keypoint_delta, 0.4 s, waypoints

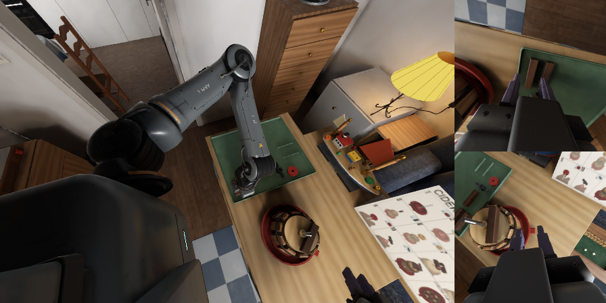R 384 578 -139, 26 79 56, 90 0 -43, 30. L 66 705 152, 0 100 0, -36 0 93, 40. Base. Camera 827, 0 90 44, 100 0 0

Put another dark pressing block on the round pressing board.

R501501499 L496584507502500501499500500 B500500500
